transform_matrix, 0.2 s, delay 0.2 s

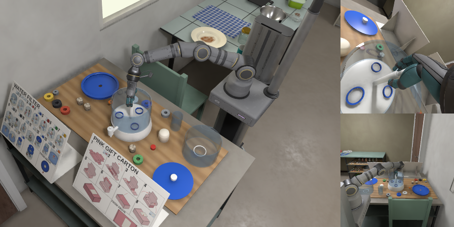R 545 -341 192, 0 0 -100, 91 41 0, 25, tips 13 21 105, 20 58 105, 5 58 105. Base. Camera 1314 358 1317, -57 -34 -75, -62 78 11
matrix: -0.412 0.911 0.001 0.545 0.911 0.412 -0.002 -0.341 -0.003 0.000 -1.000 0.192; gripper: 0.025; thumb: 0.013 0.021 0.105; index: 0.020 0.058 0.105; middle: 0.005 0.058 0.105
base: 0.000 0.000 0.000

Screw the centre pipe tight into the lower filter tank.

matrix: -0.411 0.912 0.000 0.545 0.912 0.411 -0.001 -0.341 -0.001 0.000 -1.000 0.191; gripper: 0.014; thumb: 0.013 0.027 0.105; index: 0.020 0.053 0.105; middle: 0.005 0.053 0.105
